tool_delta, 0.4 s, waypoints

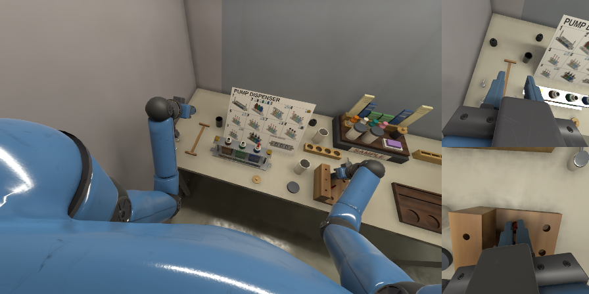R 576 810 325, 1 97 26, 100 1 -5, 9. L -141 531 515, 19 71 68, 96 0 -27, 38. Base. Head 18 58. Camera 1653, 0 85 53, 100 0 0

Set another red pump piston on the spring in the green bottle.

R506499478500499499497 L500500500 B499499500 E499500
